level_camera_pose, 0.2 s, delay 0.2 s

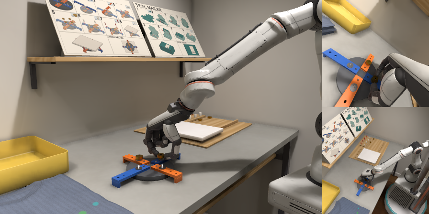R 3 331 856, 1 100 0, -74 1 67, 13, tips 24 42 155, 25 88 156, 9 63 99, -14 59 88, -31 58 79. Base. Camera 358, 0 18 98, 100 0 0
R501583464501600500426501567013t500500500i500500500m500500500r500500500l500500500 B500500500

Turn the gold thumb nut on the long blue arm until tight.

R501583464501600500426501567005t484506500i515494500
